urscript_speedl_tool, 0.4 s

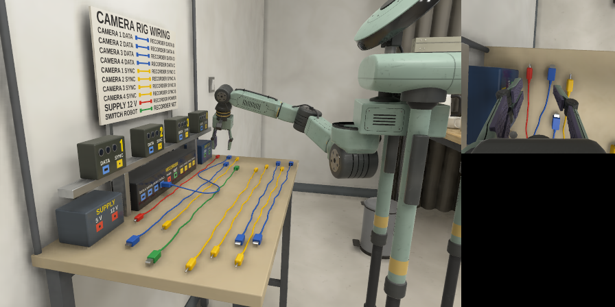R -39 309 1463, -5 96 28, 98 11 -19, 56. Base. Camera 381, 0 23 97, 100 0 0

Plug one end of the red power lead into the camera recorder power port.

speedl(in_tool([0.032, -0.011, 0.030, -0.05, 0.00, 0.14]), a=5)
rq_move(135)
set_base([0.000, 0.000, 0.000])
